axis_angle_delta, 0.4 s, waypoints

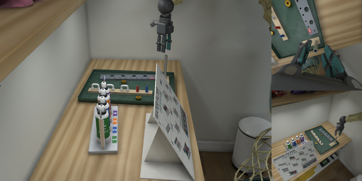R 620 -485 998, 0 1 -100, -64 -77 -1, 42. Base. Camera 815 1046 1557, -2 -88 -48, -100 2 0

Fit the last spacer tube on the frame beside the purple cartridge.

position: 0.0 0.1 -7.7; rotation: -0.97 0.04 0.22 0.4
base: 0.0 0.0 0.0
